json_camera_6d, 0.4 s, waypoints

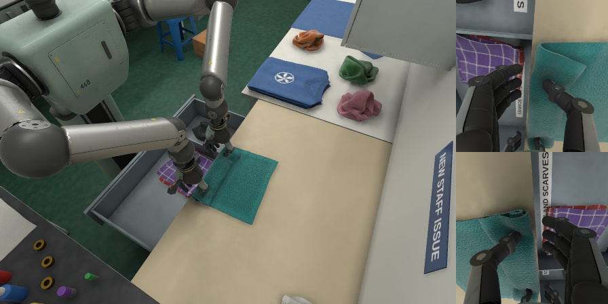R -119 127 881, 6 57 82, -87 -38 32, 32, tips 0 -26 145, 23 24 147, 0 24 147, -23 24 147. L -32 -4 971, 2 59 80, 87 38 -31, 31, tips 0 25 145, 23 -24 147, 0 -24 147, -23 -24 147. Base. Camera 1592, -4 -59 -81
{"right": {"position": [-0.119, 0.127, 0.881], "rotation": [-0.493, 0.732, -0.471, -0.868, -0.375, 0.325], "gripper": 0.032, "thumb": [0.000, -0.026, 0.145], "index": [0.023, 0.024, 0.147], "middle": [0.000, 0.024, 0.147], "ring": [-0.023, 0.024, 0.147]}, "left": {"position": [-0.032, -0.004, 0.971], "rotation": [0.490, -0.707, 0.510, 0.872, 0.382, -0.307], "gripper": 0.031, "thumb": [0.000, 0.025, 0.145], "index": [0.023, -0.024, 0.147], "middle": [0.000, -0.024, 0.147], "ring": [-0.023, -0.024, 0.147]}, "base": [0.000, 0.000, 0.000]}

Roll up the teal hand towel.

{"right": {"position": [-0.124, 0.127, 0.887], "rotation": [-0.492, 0.732, -0.471, -0.868, -0.375, 0.324], "gripper": 0.032, "thumb": [0.000, -0.025, 0.145], "index": [0.023, 0.024, 0.147], "middle": [0.000, 0.024, 0.147], "ring": [-0.023, 0.023, 0.147]}, "left": {"position": [-0.037, -0.003, 0.976], "rotation": [0.490, -0.707, 0.510, 0.871, 0.383, -0.306], "gripper": 0.031, "thumb": [0.000, 0.025, 0.145], "index": [0.023, -0.023, 0.147], "middle": [0.000, -0.024, 0.147], "ring": [-0.023, -0.024, 0.147]}, "base": [0.000, 0.000, 0.000]}
